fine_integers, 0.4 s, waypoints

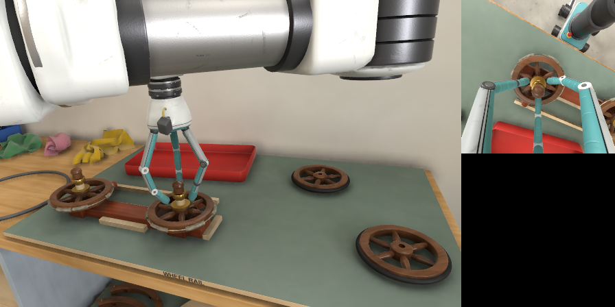R 411 -179 101, 0 0 -100, 5 100 0, 45, tips 0 -28 199, 25 15 200, -25 15 200. Base. Camera -73 -492 415, 86 34 -38, 35 -94 -6
41072,-17940,10125,-838,-31388,28,4462,0,-2827,19944,2502,1454,19961,-2500,1454,19962,0,0,0

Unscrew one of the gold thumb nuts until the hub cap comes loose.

41054,-17870,10210,-834,-31386,23,2045,0,-1797,19943,1419,845,19861,-1418,845,19862,1,6,0
